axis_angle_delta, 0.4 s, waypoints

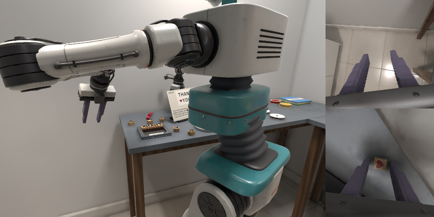R 565 -242 831, 14 7 -99, 41 -91 0, 46. L 480 331 914, 48 10 -87, -10 -98 -17, 46. Base. Camera -264 559 1174, 73 -62 -29, -65 -76 -1

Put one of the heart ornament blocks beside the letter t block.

right position: 0.0 0.0 -0.5; rotation: 0.14 -0.96 -0.26 0.1; gripper: 2.2
left position: 0.0 0.0 0.0
base: 0.0 0.0 0.0
